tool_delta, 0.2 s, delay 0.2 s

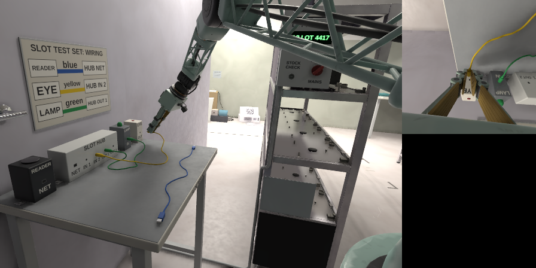R -245 331 1180, -56 80 20, -37 -3 -93, 12. Base. Camera 418, 1 29 96, 100 -4 0

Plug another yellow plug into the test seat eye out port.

R490502519495496488488 B500500500
